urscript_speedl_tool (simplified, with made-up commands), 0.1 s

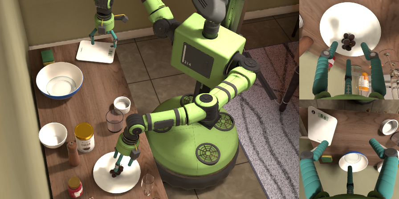R -129 1329 1419, 0 100 0, 79 0 -61, 102. L -35 1482 876, -23 96 -15, 97 24 6, 64. Camera 1560, 4 77 63, 100 -6 0

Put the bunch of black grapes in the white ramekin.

right: speedl(in_tool([0.000, 0.000, 0.000, 0.00, 0.00, 0.00]), a=5)
right: rq_move(0)
left: speedl(in_tool([-0.002, 0.000, 0.065, 0.00, 0.00, 0.00]), a=5)
left: rq_move(95)
